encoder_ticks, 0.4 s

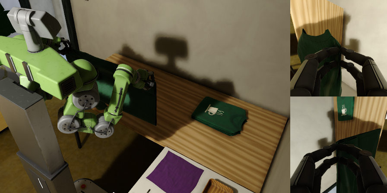R joints 42 -35 86 114 151 154 -77, 411 -313 532, 79 0 -61, -61 0 -79, 0, tips 18 -10 145, 18 6 143, -18 7 144, -18 -9 145. L joints 39 -34 84 116 145 158 -79, 410 302 532, 79 0 -61, 61 0 79, 0, tips 18 9 144, 18 -7 143, -18 -7 144, -18 9 144. Torso joints 810. Base. Camera -478 -900 1305, 63 44 -64, 57 -82 0
2524,1651,3024,3341,3760,3803,1177,0,18,-10,145,18,6,143,-18,7,144,-18,-9,145,2494,1666,3007,3366,3698,3851,1152,0,18,9,144,18,-7,143,-18,-7,144,-18,9,144,810,0,0,2048

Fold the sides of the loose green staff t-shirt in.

2542,1585,2951,3420,3763,3781,1148,0,18,20,125,18,-32,113,-18,-32,112,-18,32,113,2518,1607,2934,3438,3713,3832,1122,0,18,-20,125,18,31,113,-18,32,113,-18,-32,114,810,0,0,2048
